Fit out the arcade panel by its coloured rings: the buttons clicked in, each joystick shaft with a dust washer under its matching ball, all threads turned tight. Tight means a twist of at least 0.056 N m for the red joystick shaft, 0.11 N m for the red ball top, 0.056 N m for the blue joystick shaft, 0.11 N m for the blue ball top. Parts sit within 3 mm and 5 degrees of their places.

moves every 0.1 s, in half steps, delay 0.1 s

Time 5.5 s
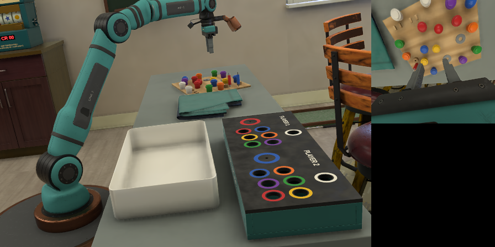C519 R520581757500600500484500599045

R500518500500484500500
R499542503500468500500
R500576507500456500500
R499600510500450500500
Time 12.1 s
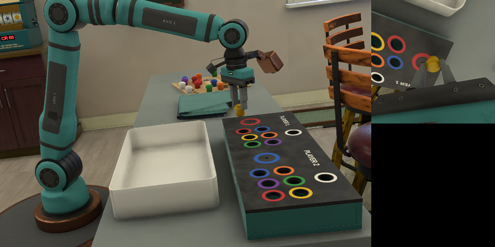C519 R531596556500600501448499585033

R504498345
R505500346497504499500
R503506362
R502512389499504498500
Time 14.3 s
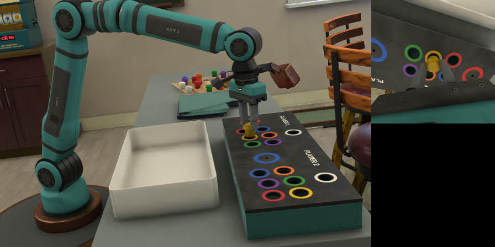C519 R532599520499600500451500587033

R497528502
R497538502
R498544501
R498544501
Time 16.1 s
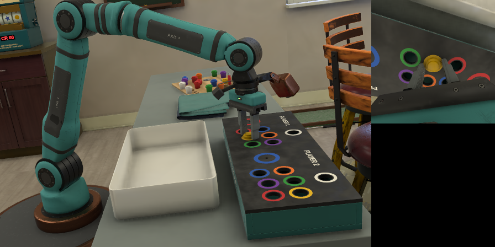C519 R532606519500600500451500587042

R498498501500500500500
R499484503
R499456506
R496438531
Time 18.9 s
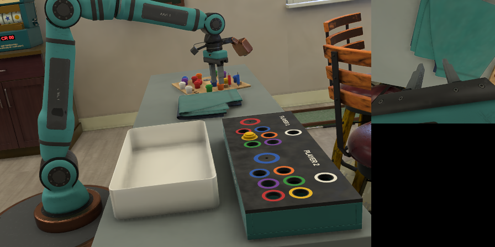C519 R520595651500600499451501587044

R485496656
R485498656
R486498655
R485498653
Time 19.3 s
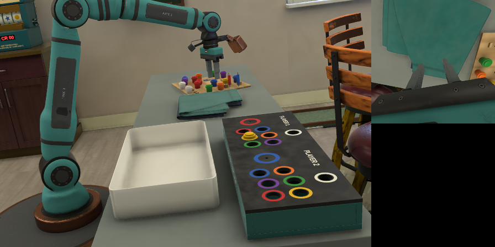C519 R517595675500600499451501587044

R485498653
R485502653
R485508653
R485526646
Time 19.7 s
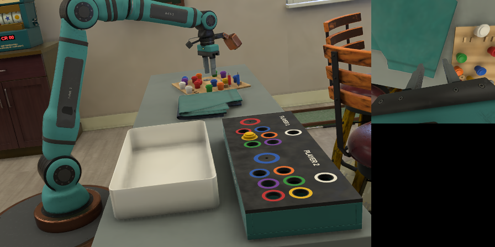C519 R515596700500600499451501587044

R487550633
R490568605
R492578568
R496564534
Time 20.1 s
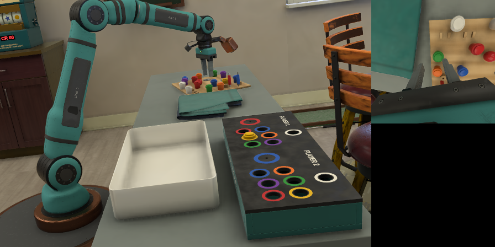C519 R513603720500600499451501587044

R496538512
hold
hold
hold
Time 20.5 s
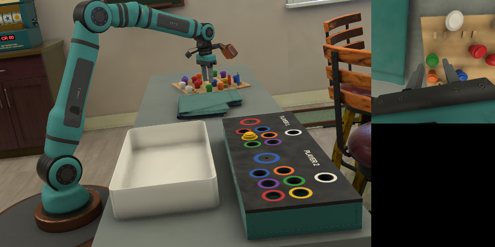C519 R513610723500600500451500587044

R499498498
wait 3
R499498496
hold
hold
R499496496
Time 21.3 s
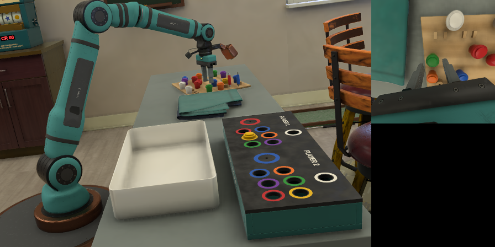C519 R513611723500600500451500587044

hold
hold
R499510498
R499524498
R499532498
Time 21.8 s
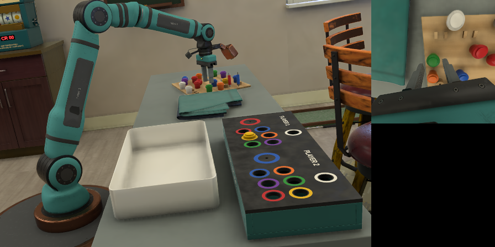C519 R513611722500600500451500587044

R498530497
R498518497
R498510497
hold
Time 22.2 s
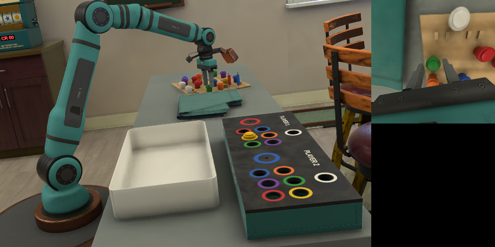C519 R513616722500600500451500587044

hold
R499496498500500500460
R499496498500500500460
R499496498500500500462
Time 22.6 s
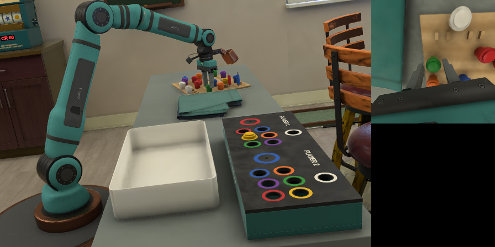C519 R513616722500600500451500587038

hold
R499492498
R498468497
R499440491
R502408470
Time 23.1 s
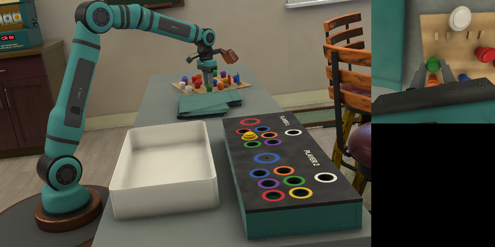C519 R513616722500600500451500587034

R504390445
R509396411
R512414383
R515442361
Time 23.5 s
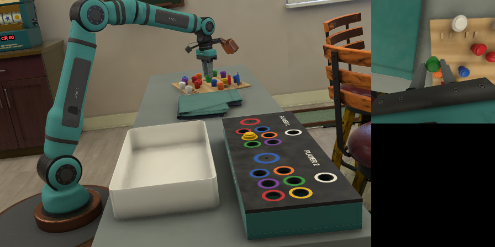C519 R514601716500600500451500587034

R514464350
R515480347
R514488345
R515494344
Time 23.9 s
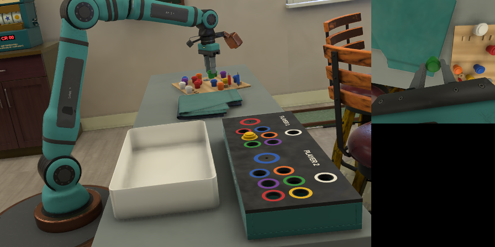C519 R517594694499600500451500587034

R514496343
R514496343
R514498343
R514498343
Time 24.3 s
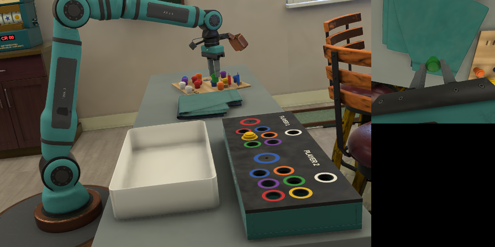C519 R519593670499600500451500587034

R514498343
R515496344
R515498344
R515498344
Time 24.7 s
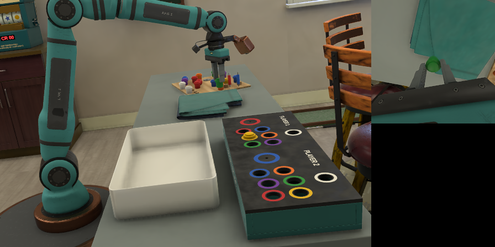C519 R522593646500600500451499587034

R515496344
R515496344
R515496344
R515498344
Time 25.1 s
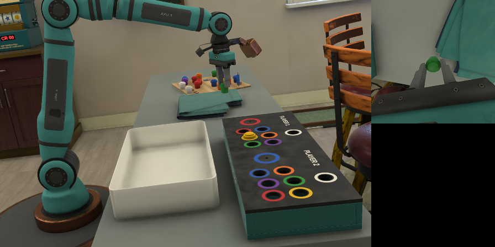C519 R525593622500600500451499587034

R515498344
R515498344
R515498344
R515498344
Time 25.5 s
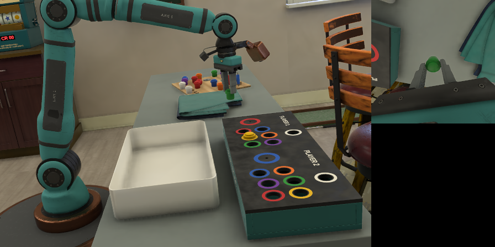C519 R528593597500600500451499587034

R514498345
R515498347
R515496347
R515496347
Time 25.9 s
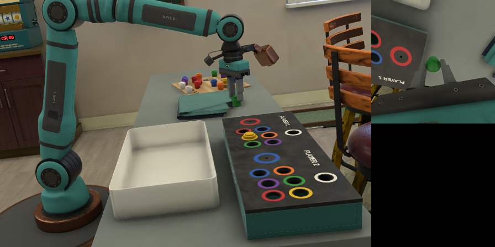C519 R531594573500600501451499587034

R516496346
R516498346
R516498346
R515498347
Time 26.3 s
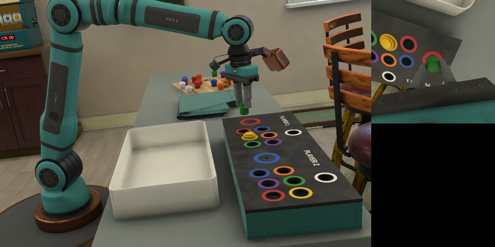C519 R534593549500600501451499587034

R515498347
R514496345
R514496345
R514496345
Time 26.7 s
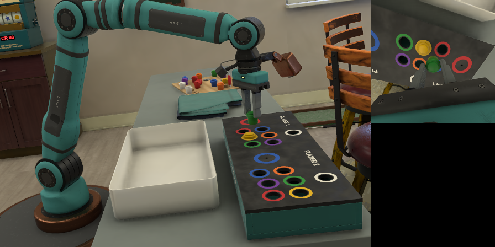C519 R537594525500600501451499587034

R515498347
R515498347
R515498347
R515496347
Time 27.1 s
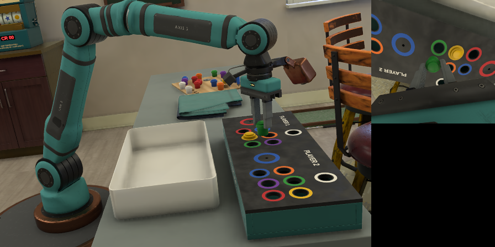C519 R539593501500600500451499587034

R514496345
R515496347
R515498347
R513502348
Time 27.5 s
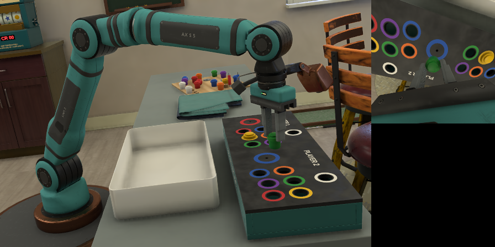C519 R542593476500600500451499587034

R513510355
R509522382
R506532415
R503526453
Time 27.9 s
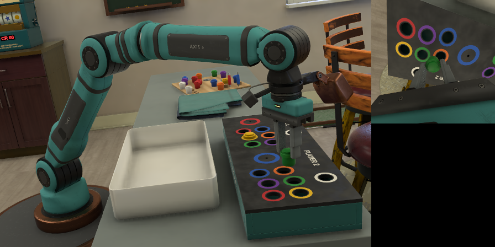C519 R545595454500600500451499587034

hold
R498504494
hold
hold
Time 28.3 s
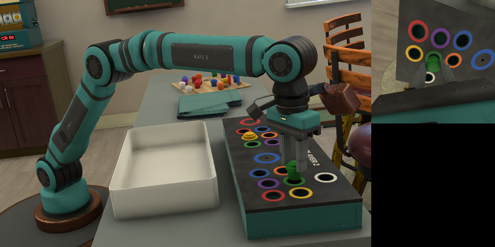C519 R546599447500600500451500587034

hold
hold
R498494504
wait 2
R496500505
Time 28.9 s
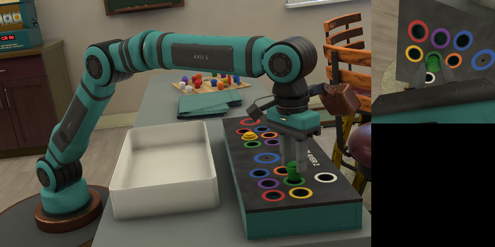C519 R546599448500600500451500587034

R497504507
R497510507
R496516505
R497528502
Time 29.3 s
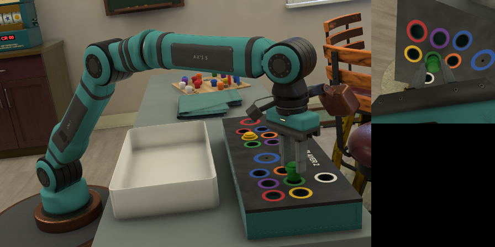C519 R545600448500600500451500587034

R497538502
R498546504
R498546504
R498538504
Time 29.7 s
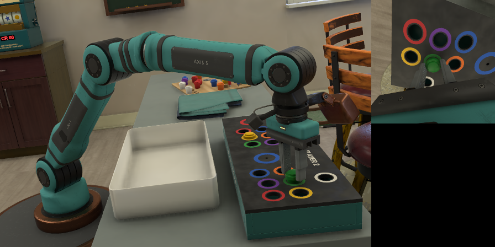C519 R545605448500600499451500587034

R498538504
R497540502
R498536504
R498516504
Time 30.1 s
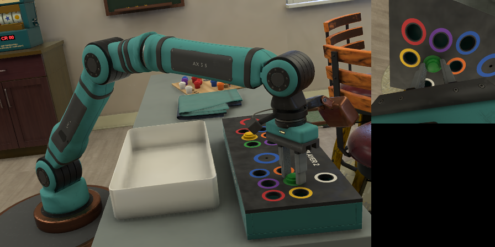C519 R545606448501600499451502587034

R498494504
R498488504
R498486504
hold
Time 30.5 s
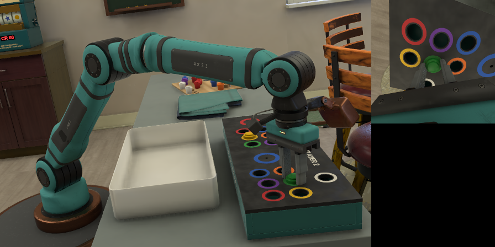C519 R545606448500600499451501587034

hold
hold
R498486504503500501511
hold
hold
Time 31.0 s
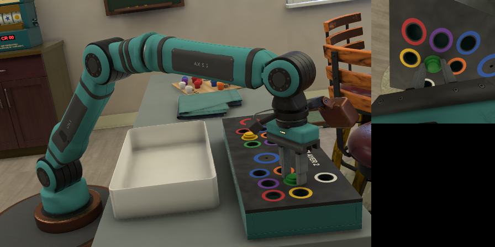C519 R545606448500600499451501587035

hold
R497484502
R497456507
R495438532
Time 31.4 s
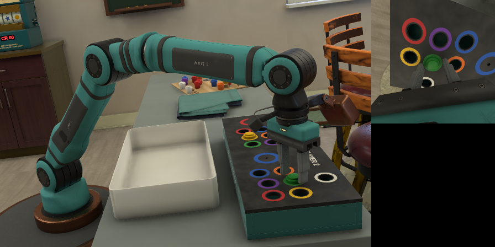C519 R545605448500600500451500587045

R493438574
R492452615
R490470642
R491484654
